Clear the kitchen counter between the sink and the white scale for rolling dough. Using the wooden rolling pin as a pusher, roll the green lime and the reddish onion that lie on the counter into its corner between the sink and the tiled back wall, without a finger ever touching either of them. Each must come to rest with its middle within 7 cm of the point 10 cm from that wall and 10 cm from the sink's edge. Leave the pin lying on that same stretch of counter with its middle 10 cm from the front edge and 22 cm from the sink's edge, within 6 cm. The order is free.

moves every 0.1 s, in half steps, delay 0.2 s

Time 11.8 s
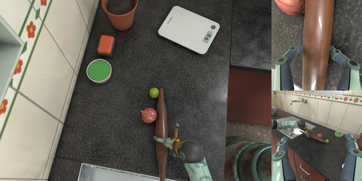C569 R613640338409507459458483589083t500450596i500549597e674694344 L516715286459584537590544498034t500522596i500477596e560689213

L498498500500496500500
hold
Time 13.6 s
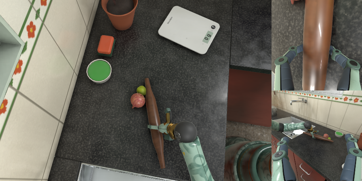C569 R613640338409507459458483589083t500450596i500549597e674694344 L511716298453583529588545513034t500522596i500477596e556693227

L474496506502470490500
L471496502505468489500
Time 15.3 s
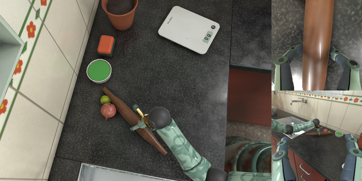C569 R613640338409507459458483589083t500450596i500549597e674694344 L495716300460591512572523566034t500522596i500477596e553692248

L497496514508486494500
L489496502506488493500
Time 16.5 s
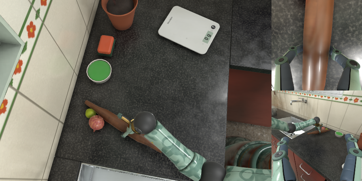C569 R613640338409507459458483589083t500450596i500549597e674694344 L485715295463592511554512583034t500522596i500477596e550688252

L491496486502492500500
L494496488500494500500
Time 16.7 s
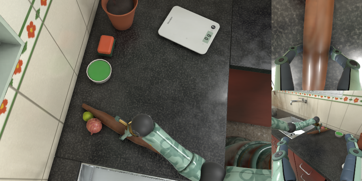C569 R613640338409507459458483589083t500450596i500549597e674694344 L483716293464593510551511585034t500522596i500477596e550688252

L498496491500496500500t500464478i500545458
hold
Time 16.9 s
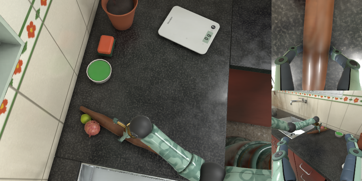C569 R613640338409507459458483589083t500450596i500549597e674694344 L482715292464593510549510587034t500522596i500477596e549687252

hold
hold
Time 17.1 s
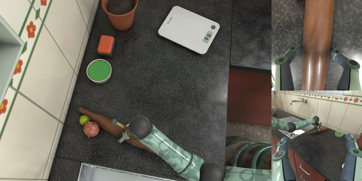C569 R613640338409507459458483589083t500450596i500549597e674694344 L482715291464593509548510587034t500522596i500477596e549687252

L507494506
L513492513
L526482520501506504500
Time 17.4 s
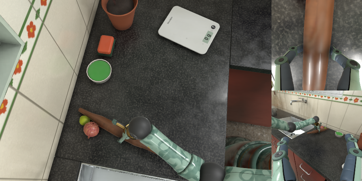C569 R613640338409507459458483589083t500450596i500549597e674694344 L482715291464593509548510587034t500522596i500478596e549687252

L538474523500512508500e507514487
L552470514499520512500
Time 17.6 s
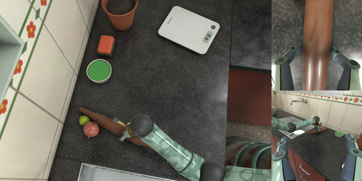C569 R613640338409507459458483589083t500450596i500549597e674694344 L483715293463593509548510587034t500522596i500478596e549687252

L562470506499526512500
L571478502495530511500
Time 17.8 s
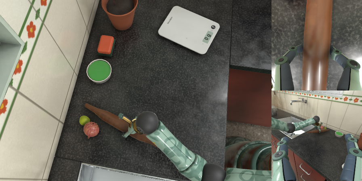C569 R613640338409507459458483589083t500450596i500549597e674694344 L488712295461591511553512584034t500522596i500478596e550689251

L574488500493532511500
L574494498494532509500
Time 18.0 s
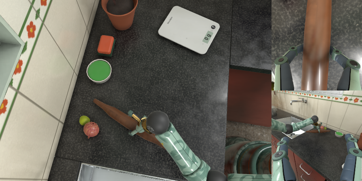C569 R613640338409507459458483589083t500450596i500549597e674694344 L494709296458589515561515578034t500522596i500478596e552692246

L574498498494532509500
L574498500496532509500
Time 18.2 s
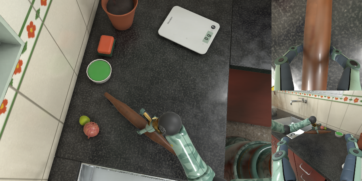C569 R613640338409507459458483589083t500450596i500549597e674694344 L502708296456588518569520570034t500522596i500478596e554694242

L574498500496532509500
L576498501496534507500
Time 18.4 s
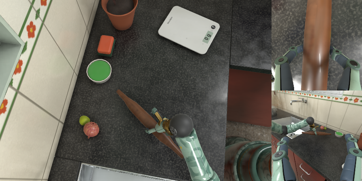C569 R613640338409507459458483589083t500450596i500549597e674694344 L510708296456587521576524561034t500522596i500478596e557697237

L576498501496534507500e514502466
L574498500498532508500
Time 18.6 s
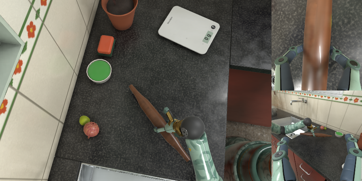C569 R613640338409507459458483589083t500450596i500549597e674694344 L518708296456586525582527551034t500522596i500478596e559698234

L574498498498532508500
L574498498498534508500
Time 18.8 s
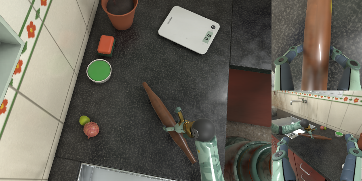C569 R613640338409507459458483589083t500451596i500549597e674694344 L526708296457585529587530540034t500522596i500478596e561698230

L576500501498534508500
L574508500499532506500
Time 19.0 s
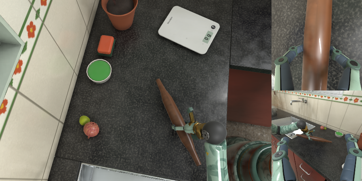C569 R613640338409507459458483589083t500450596i500549597e674694344 L534708296458584534590533528034t500522596i500478596e562699226

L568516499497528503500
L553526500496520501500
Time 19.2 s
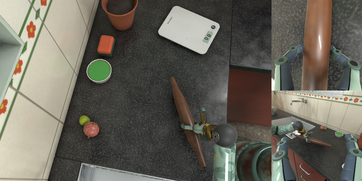C569 R613640338409507459458483589083t500450596i500549597e674694344 L542709297461583539592536517034t500522596i500478596e564699223

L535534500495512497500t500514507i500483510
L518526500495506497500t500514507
